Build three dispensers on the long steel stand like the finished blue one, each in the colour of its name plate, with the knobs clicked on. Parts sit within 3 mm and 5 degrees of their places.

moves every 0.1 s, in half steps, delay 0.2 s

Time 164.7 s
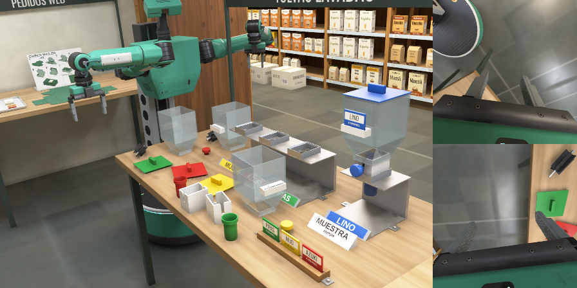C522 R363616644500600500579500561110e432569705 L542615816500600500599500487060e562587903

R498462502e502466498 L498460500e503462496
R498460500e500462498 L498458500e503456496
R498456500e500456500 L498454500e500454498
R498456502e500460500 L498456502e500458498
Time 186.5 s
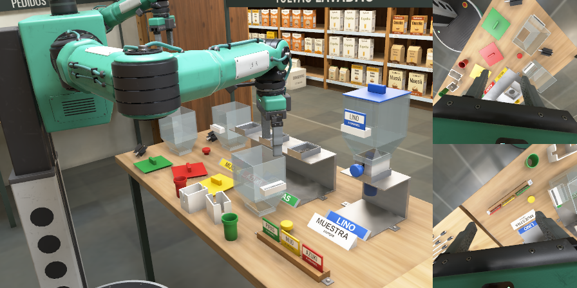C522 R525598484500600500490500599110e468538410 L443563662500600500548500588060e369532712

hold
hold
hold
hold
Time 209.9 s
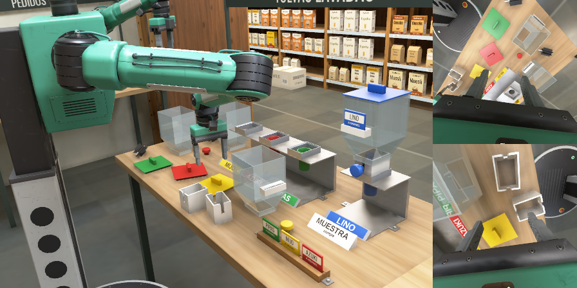C522 R482642562501600500408501461083e512554481 L443563663500600500548500588060e369533712

R528556431500506500500
R541552451500506500500
R536542473e491506477
R520526489
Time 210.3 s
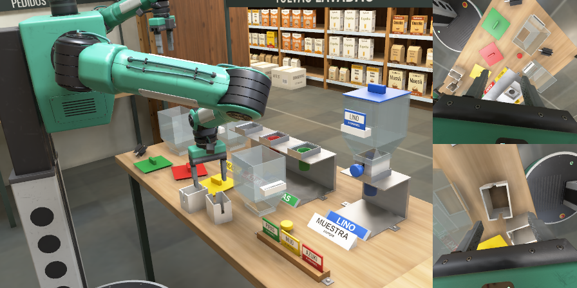C522 R483654546501600500406501466083e509560467 L443563663500600500548500588060e369533712

hold
R500502498
hold
hold
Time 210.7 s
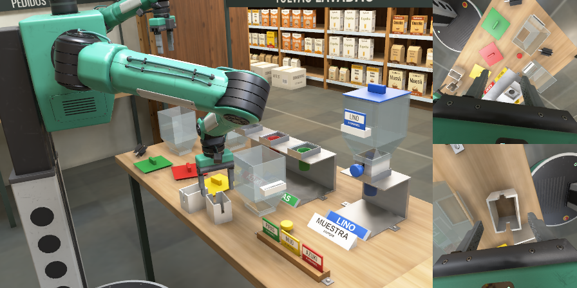C522 R487658544501600500406501466083e507561464 L443563663500600500548500588060e369532712

R498518498
R498538498502500502500
R498550498
R498548498
R498538498
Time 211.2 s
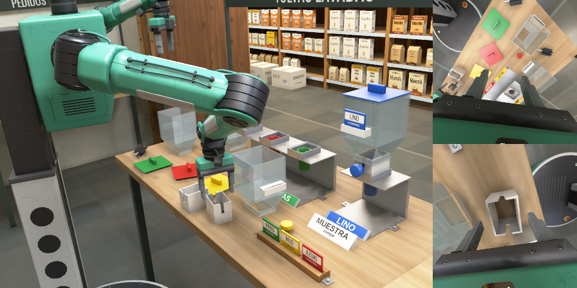C522 R487662544501600501406501466083e507564464 L443563663500600500548500588060e369532712

R498526500
R498514500
hold
hold
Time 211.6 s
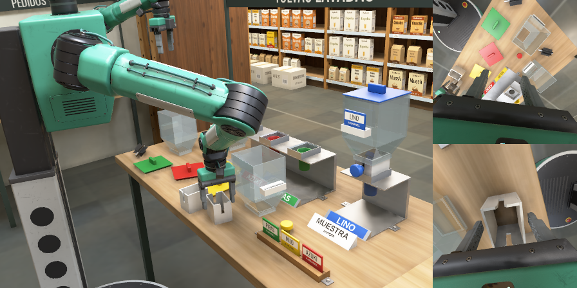C522 R487671544500600501406500466083e506569466 L443563663500600500548500588060e369532712

hold
R498498498500500500460
R498498498500500500460
R498498498500500500460
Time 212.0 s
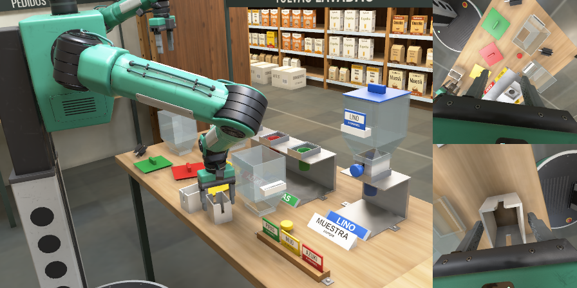C522 R487672544500600501406500466081e506569466 L443563663500600500548500588060e369532712

R500498498500500500490
R496486497500500500490
R492462497500500498490
R482434496e508462487
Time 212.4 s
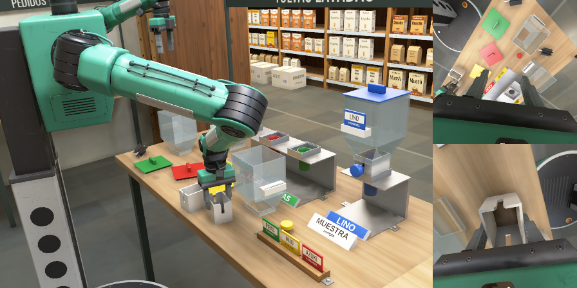C522 R487671544500600501406500466059e506569466 L443563663500600500548500588060e369532712

R469410492e508450483
R463396493e508444483
R462390497500502502500
R467388504500512502500
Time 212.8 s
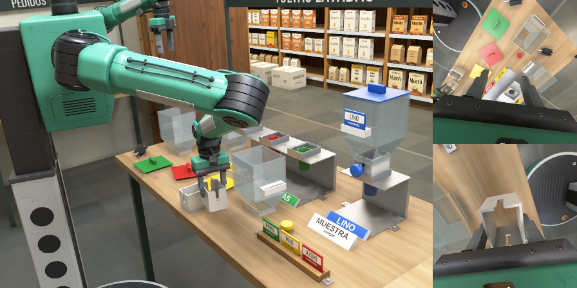C522 R483657543501600501406501466059e507563463 L443563663500600500548500588060e369532712

R474386513500526500500
R492392527500536500500
R514400546500538500500e516450530
R538420564500538502500e518454549
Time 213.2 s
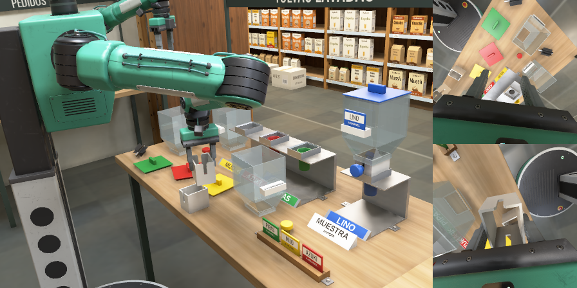C522 R477634545501600501402501478059e508552461 L443563663500600500548500588060e369532712

R558440577500540500500
R572462580500540500500
R578478581502540500500
R580488579502540500500
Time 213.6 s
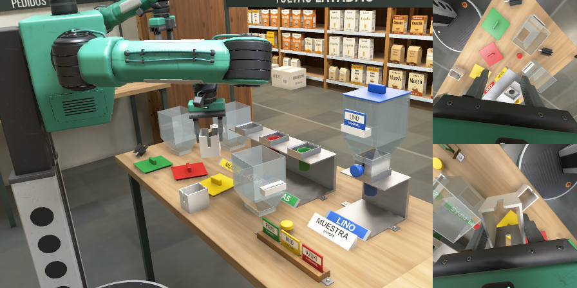C522 R486619559501600500400501507059e511544470 L443563663500600500548500588060e369532712

R582494580500540498500
R582498580500540498500e507506570
R582504580502540498500e504504575 Le504502501
R582508580502538498500
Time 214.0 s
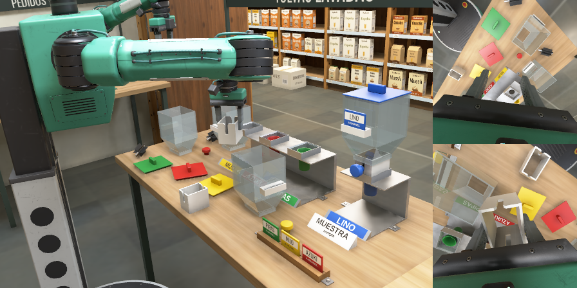C522 R503616576501600500406500535059e513544483 L443563663500600500548500588060e369532712

R582512578500538498500
R582510580500540500500
R580514579500540498500
R578518579502538498500e483518597
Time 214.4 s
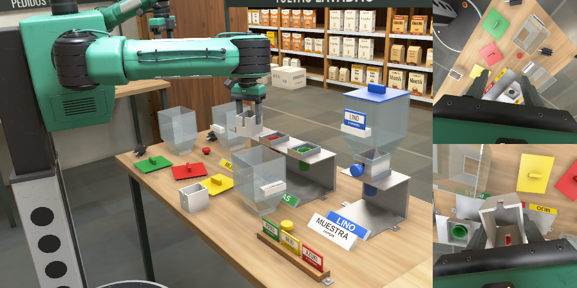C522 R520618593500600500420500560059e514546499 L443563663500600500548500588060e369533712

R574520577502538498500e478518606
R564522563500532498500
R544524544500524498500
R525518524500514498500
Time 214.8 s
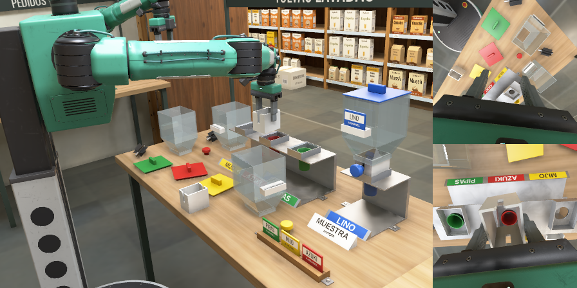C522 R536622610500600500439500580059e510549519 L443563663500600500548500588060e369533712

hold
R502500498
hold
hold
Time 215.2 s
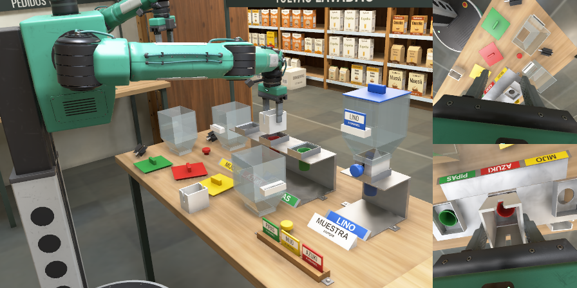C522 R541625615501600500447500585059e507553529 L443563663500600500548500588060e369533712

R502514500500500498500
R504530503501500496500
R502538500
R500534498
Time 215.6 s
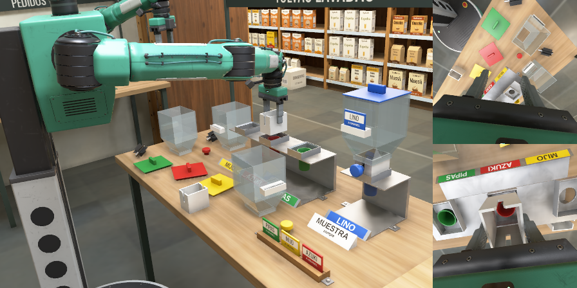C522 R542627615501600500446501584059e507553529 L443563663500600500548500588060e369533712

R500532498
R500530498
R500520498
hold
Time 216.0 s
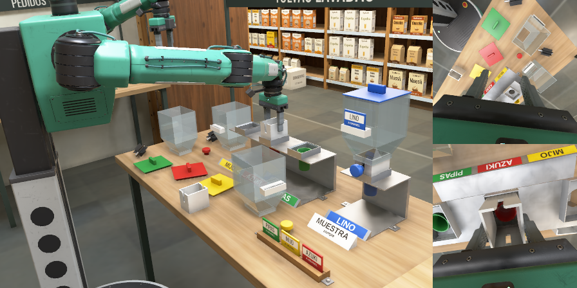C522 R542635616502600500446501584059e505558531 L443563663500600500548500588060e369533712

hold
R501500496502500498515
hold
hold
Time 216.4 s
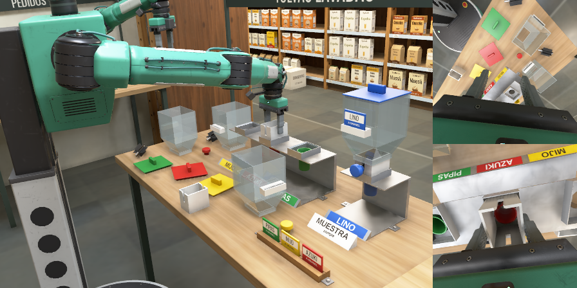C522 R542636616502600500447501584059e504560532 L443563663500600500548500588060e369533712

R496498497500500500500
R496486497
R498466498e501478504
R495444495
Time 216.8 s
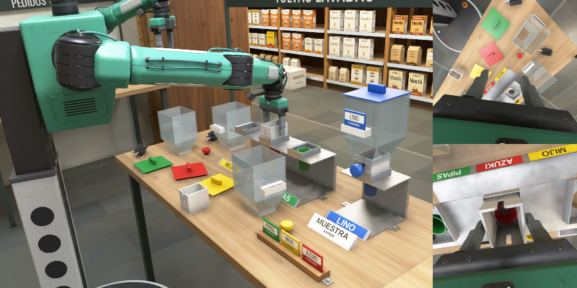C522 R542637615502600501447501585074e505560531 L443563663500600500548500588060e369533712

R487432490
R466442479
R438464463
R414492452500500500509e521488436
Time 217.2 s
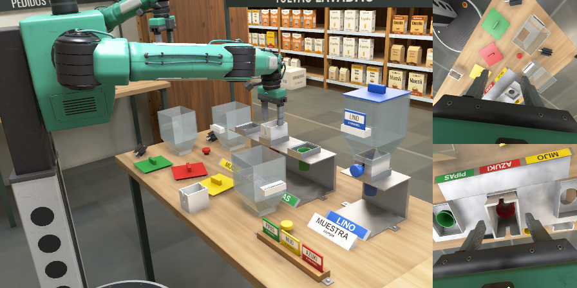C522 R540626615502600501447501585074e507554529 L443563663500600500548500588060e369533712

R404514447e517498438
R403530444500498502500e511508445
R405542445500498502500
R407548445
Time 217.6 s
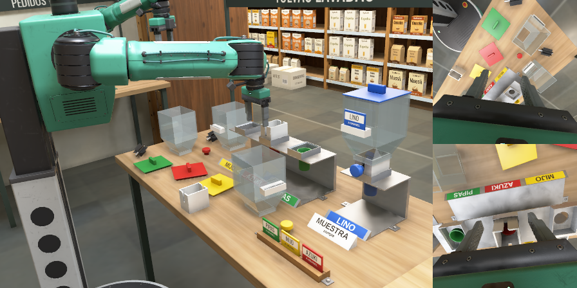C522 R523625605503600501447501585083e511550515 L443563663500600500548500588060e369533712

R407552443
R411552442e501524466
R416554438500498502500
R420552437
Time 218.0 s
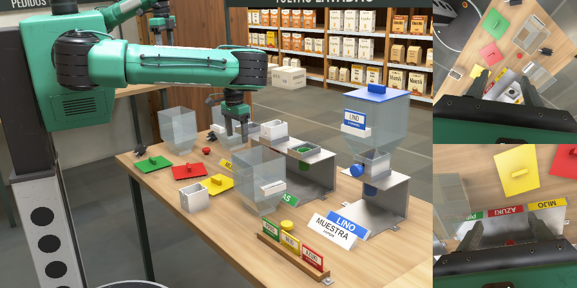C522 R504636594502600501446500584083e512555505 L443563663500600500548500588060e369533712

R420552433
R421548431
R419544428500498500500e495526463
R419540430
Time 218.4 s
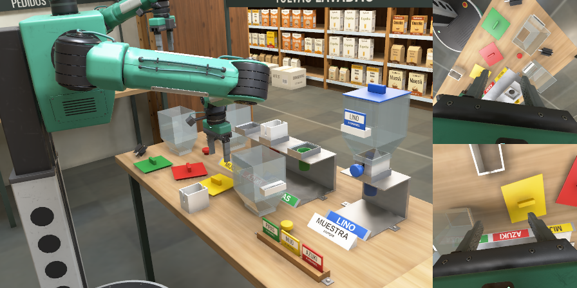C522 R488647581502600501445500584083e512561497 L443563663500600500548500588060e369533712

R420538433
R433536444
R451530461
R473520476
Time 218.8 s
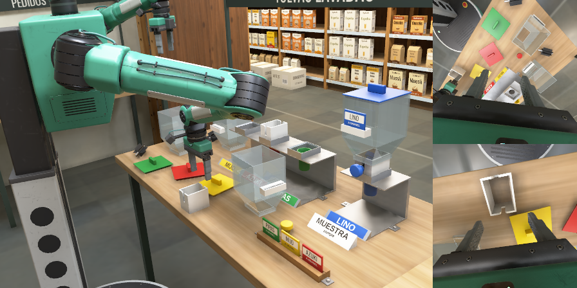C522 R471655567502600502445500583083e510567490 L443563663500600500548500588060e369533712

R489510488
hold
hold
hold
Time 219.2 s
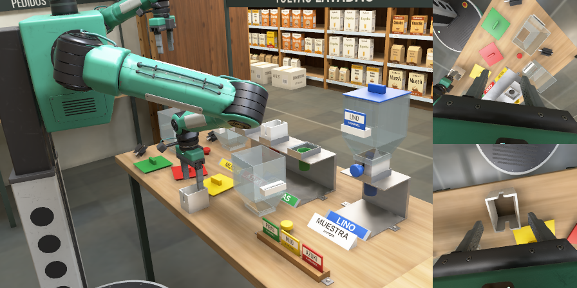C522 R466659563501600501445500583083e509572487 L443563663500600500548500588060e369533712

R496516497498500500500
R495536495e494516511
R497548495498500502500
R498546498
R498536498500500500500
